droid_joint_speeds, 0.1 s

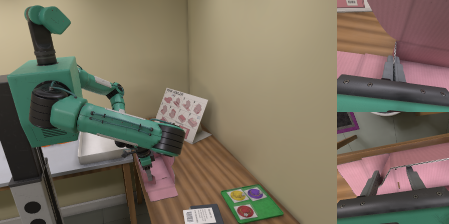R joints 72 20 -117 111 52 -69 -75, 405 -33 47, 12 0 -99, 1 100 0, 58. L joints 53 42 -116 115 -22 -78 115, 485 178 48, 85 -1 -53, -1 -100 0, 2. Torso joints 777. Base. Camera 252 -1091 807, 23 90 -37, 96 -27 -5

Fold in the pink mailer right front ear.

[-0.20, 0.08, 0.27, -0.06, -0.43, 0.09, 0.74, 0.59, 0.00, 0.00, 0.00, 0.00, 0.00, 0.00, 0.00, 1.00, 0.000, 0.000, 0.000, 0.00]
